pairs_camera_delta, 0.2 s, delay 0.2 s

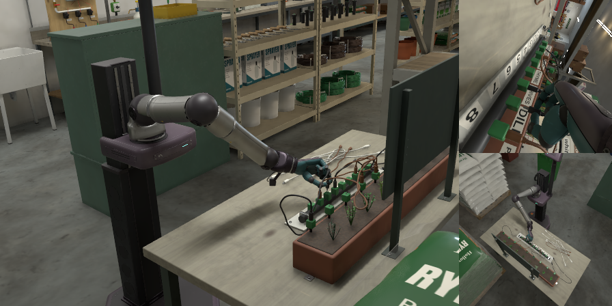R 351 112 1669, 69 57 -45, 69 -33 64, 1, tips 18 36 106, 19 57 108, 7 45 63, -10 43 56, -22 41 51. Base. Camera 845, -6 -92 -38

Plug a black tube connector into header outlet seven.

position x=+1 y=+9 z=+3 rotation rx=-1.6 ry=+1.0 rz=-1.0 grip=-1 thumb thumb_x=+3 thumb_y=+17 thumb_z=-9 index index_x=+3 index_y=-17 index_z=-11 middle middle_x=+0 middle_y=-1 middle_z=+1 ring ring_x=+0 ring_y=+0 ring_z=+0 little little_x=+0 little_y=+0 little_z=+0 | base forward=+0 left=+0 turn_left=+0.0
